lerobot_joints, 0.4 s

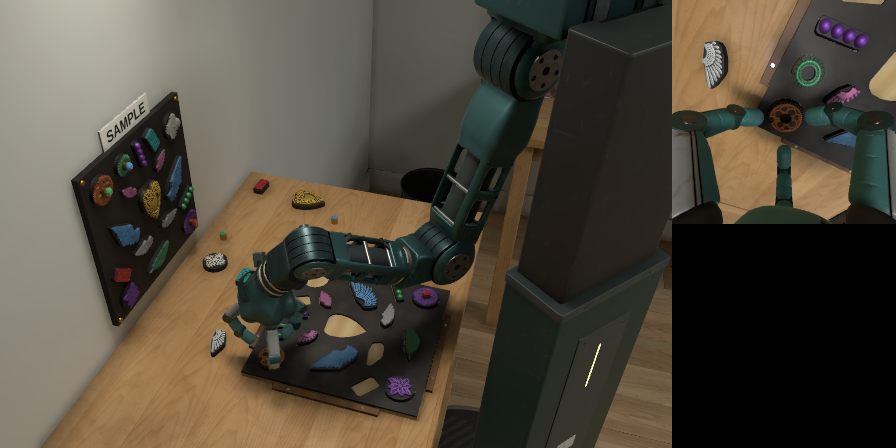R joints -86 11 107 -29 -87 -141, 167 397 44, 3 2 -100, -76 -64 -4, 53, tips 0 -34 140, 30 17 140, -30 17 140. Torso joints 670. Base. Camera -556 720 906, 67 -42 -61, -54 -84 0
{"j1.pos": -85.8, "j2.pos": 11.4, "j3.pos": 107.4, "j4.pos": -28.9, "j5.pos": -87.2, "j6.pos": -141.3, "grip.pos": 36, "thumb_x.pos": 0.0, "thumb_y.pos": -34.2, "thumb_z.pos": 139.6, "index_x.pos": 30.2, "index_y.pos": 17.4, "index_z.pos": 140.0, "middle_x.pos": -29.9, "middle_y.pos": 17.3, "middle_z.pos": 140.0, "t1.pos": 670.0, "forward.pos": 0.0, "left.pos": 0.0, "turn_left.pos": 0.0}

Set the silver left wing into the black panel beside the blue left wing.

{"j1.pos": -77.5, "j2.pos": 18.6, "j3.pos": 97.7, "j4.pos": -22.4, "j5.pos": -82.0, "j6.pos": -148.7, "grip.pos": 28, "thumb_x.pos": 0.0, "thumb_y.pos": -30.6, "thumb_z.pos": 135.8, "index_x.pos": 24.7, "index_y.pos": 14.0, "index_z.pos": 136.5, "middle_x.pos": -23.9, "middle_y.pos": 14.1, "middle_z.pos": 136.5, "t1.pos": 670.0, "forward.pos": 0.3, "left.pos": 0.0, "turn_left.pos": 0.0}
